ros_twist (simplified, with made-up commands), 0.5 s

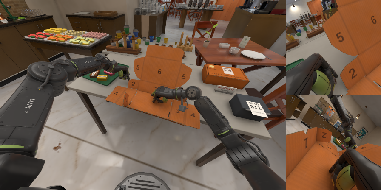R 525 -17 813, 15 42 -90, 29 85 44, 0, tips 21 44 80, 17 48 125, 6 43 74, -10 40 66, -23 39 59. L 685 173 836, -10 -38 -92, -89 45 -9, 0, tips 21 -44 81, 17 -48 125, 6 -44 74, -10 -40 66, -22 -38 60. Base. Head 6 45. Camera 102 9 1284, 70 7 -71, 10 -99 0

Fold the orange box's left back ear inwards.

right_twist: {linear: {x: 0.000, y: 0.000, z: 0.000}, angular: {x: 0.00, y: 0.00, z: 0.00}}
right_gripper: {position: 0.000}
right_thumb: {thumb_x: 0.000, thumb_y: 0.000, thumb_z: 0.000}
right_index: {index_x: 0.000, index_y: 0.000, index_z: 0.000}
right_middle: {middle_x: 0.000, middle_y: 0.000, middle_z: 0.000}
right_ring: {ring_x: 0.000, ring_y: 0.000, ring_z: 0.000}
right_little: {little_x: 0.000, little_y: 0.000, little_z: 0.000}
left_twist: {linear: {x: -0.117, y: -0.046, z: 0.042}, angular: {x: 0.10, y: -0.07, z: -0.09}}
left_gripper: {position: 0.000}
left_thumb: {thumb_x: 0.000, thumb_y: 0.000, thumb_z: 0.000}
left_index: {index_x: 0.000, index_y: 0.000, index_z: 0.000}
left_middle: {middle_x: 0.000, middle_y: 0.000, middle_z: 0.000}
left_ring: {ring_x: 0.000, ring_y: 0.000, ring_z: 0.000}
left_little: {little_x: 0.000, little_y: 0.000, little_z: 0.000}
cmd_vel: {linear: {x: 0.000, y: 0.000}, angular: {z: 0.000}}
head: {pan: 0.00, tilt: 0.00}
